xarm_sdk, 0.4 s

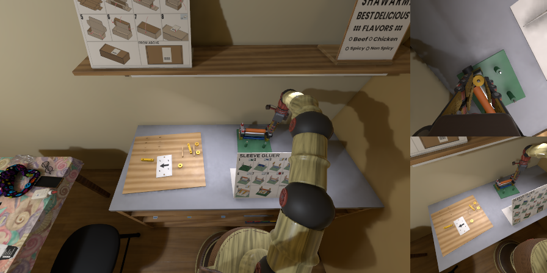R 815 -85 136, 1 0 -100, -95 32 -1, 27. Base. Camera 57 208 932, 60 14 -79, 22 -98 0
arm.set_servo_cartesian([814.7, -85.3, 135.7, -179.5, 0.0, -108.6])
arm.set_gripper_position(173)
base.move(0.0, 0.0, 0.0)

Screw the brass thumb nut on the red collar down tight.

arm.set_servo_cartesian([812.3, -85.8, 134.8, -179.8, 0.4, -116.1])
arm.set_gripper_position(2)
base.move(0.1, 0.1, 0.0)
